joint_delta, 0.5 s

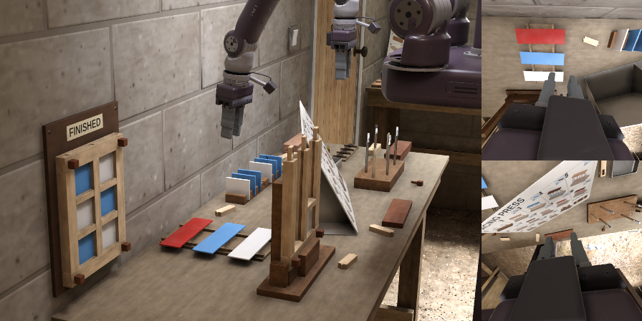R joints 17 16 21 126 0 18 -17, 330 -270 372, -1 0 -100, 0 -100 0, 34. L joints -14 43 35 70 -2 25 5, 519 80 266, 11 -2 -99, -17 -99 0, 27. Torso joints 961. Base. Camera -176 1761 710, 36 -89 -27, -93 -37 1

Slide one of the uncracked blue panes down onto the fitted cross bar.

R500500500501502500498500 L428724416320510605650500 B500500500
